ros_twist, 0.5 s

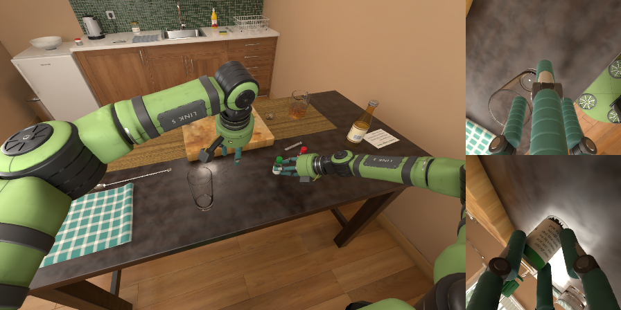R 559 -338 55, 63 47 -61, -48 -39 -79, 36. L 498 -131 241, 27 -6 -96, -47 -88 -7, 39. Camera 129 -23 607, 69 -20 -69, -27 -96 0

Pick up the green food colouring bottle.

right_twist: {linear: {x: -0.010, y: 0.165, z: 0.054}, angular: {x: -0.14, y: -0.22, z: 0.59}}
right_gripper: {position: 0.031}
left_twist: {linear: {x: 0.036, y: -0.018, z: -0.066}, angular: {x: 0.13, y: -0.03, z: -0.46}}
left_gripper: {position: 0.039}
